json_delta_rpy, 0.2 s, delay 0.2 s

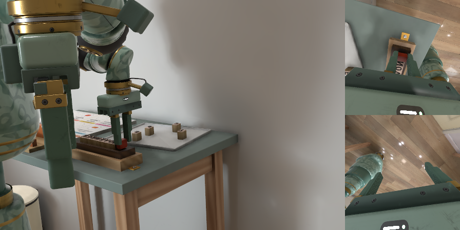R 247 -652 245, 0 0 -100, 0 -100 0, 110. L 352 -2 76, 0 -1 -100, -79 -61 1, 24. Base. Camera 277 -1081 373, 19 96 -22, 98 -20 -6

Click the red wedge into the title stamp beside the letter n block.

{"left": {"position": {"x": 0.0, "y": 0.3, "z": -6.5}, "grip": 0.00}}
